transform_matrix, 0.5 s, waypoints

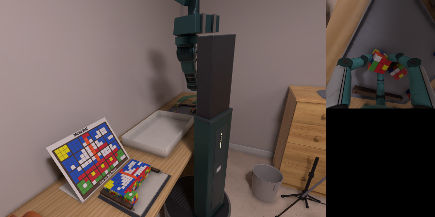R 286 -415 823, 10 19 -98, 89 41 17, 45, tips 0 -30 152, 26 15 152, -27 16 152. Base. Camera -584 768 1443, 71 -60 -38, -66 -75 -7
matrix: -0.435 0.895 0.101 0.286 0.892 0.413 0.185 -0.415 0.124 0.170 -0.978 0.823; gripper: 0.045; thumb: 0.000 -0.030 0.152; index: 0.026 0.015 0.152; middle: -0.027 0.016 0.152
base: 0.000 0.000 0.000

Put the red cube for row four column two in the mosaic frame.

matrix: -0.538 0.836 0.108 0.309 0.837 0.516 0.180 -0.387 0.095 0.187 -0.978 0.894; gripper: 0.030; thumb: 0.000 -0.019 0.148; index: 0.011 0.006 0.146; middle: -0.011 0.006 0.146
